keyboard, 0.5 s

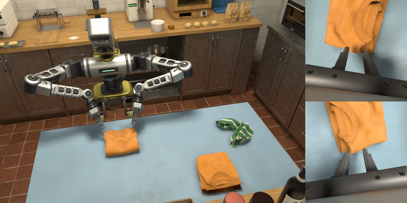R -315 1044 1097, 39 79 -48, 15 -57 -81, 32. L -137 1044 1129, -19 79 -58, -15 56 81, 35. Base. Camera 1932, -2 62 79, 100 2 0

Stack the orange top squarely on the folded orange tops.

R> a11 r23 s1 i9 q7 j4 z4 L> d12 r23 w4 i12 q7 j4 z3
